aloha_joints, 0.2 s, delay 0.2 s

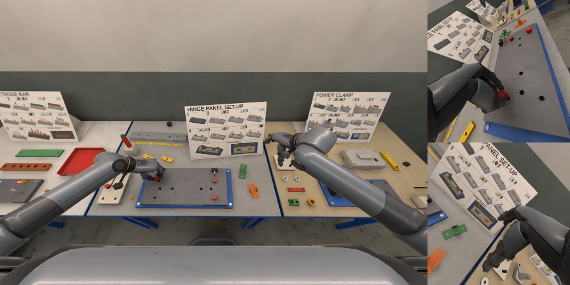R joints -4 65 -19 132 37 -59 34, 480 -264 190, 0 -1 -100, 97 26 0, 96, tips 17 -13 122, 29 106 123, 6 107 125, -18 107 121. L joints -7 66 -21 117 81 -48 -40, 416 277 72, -4 -3 -100, -49 87 0, 12, tips 17 -31 123, 25 -64 125, 6 -55 123, -13 -42 57. Torso joints 816. Base. Head 0 52. Camera 125 0 714, 62 0 -79, 0 -100 0
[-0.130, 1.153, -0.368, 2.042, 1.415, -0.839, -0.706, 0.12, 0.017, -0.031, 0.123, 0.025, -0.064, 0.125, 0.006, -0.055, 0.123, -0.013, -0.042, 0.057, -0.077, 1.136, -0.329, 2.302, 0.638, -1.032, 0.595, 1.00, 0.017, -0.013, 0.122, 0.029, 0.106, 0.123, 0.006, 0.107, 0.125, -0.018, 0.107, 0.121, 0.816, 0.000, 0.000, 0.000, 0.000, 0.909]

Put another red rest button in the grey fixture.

[-0.107, 1.120, -0.394, 1.986, 1.432, -0.844, -0.737, 0.00, 0.018, -0.039, 0.121, 0.024, -0.056, 0.123, 0.006, -0.053, 0.122, -0.013, -0.041, 0.057, -0.073, 1.135, -0.332, 2.300, 0.638, -1.033, 0.595, 1.00, 0.017, -0.013, 0.122, 0.029, 0.106, 0.124, 0.006, 0.107, 0.125, -0.018, 0.107, 0.121, 0.816, 0.000, 0.000, 0.000, 0.000, 0.908]
